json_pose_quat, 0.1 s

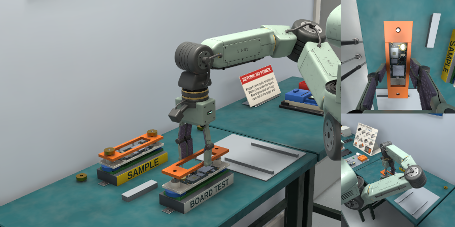R 558 137 105, 0 0 -100, 100 6 0, 55. Base. Camera -220 976 616, 68 -66 -33, -71 -71 -4
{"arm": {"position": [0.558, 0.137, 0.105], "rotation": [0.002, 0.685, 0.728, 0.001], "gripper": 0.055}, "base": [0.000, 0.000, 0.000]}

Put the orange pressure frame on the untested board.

{"arm": {"position": [0.558, 0.137, 0.098], "rotation": [0.002, 0.685, 0.729, 0.001], "gripper": 0.047}}
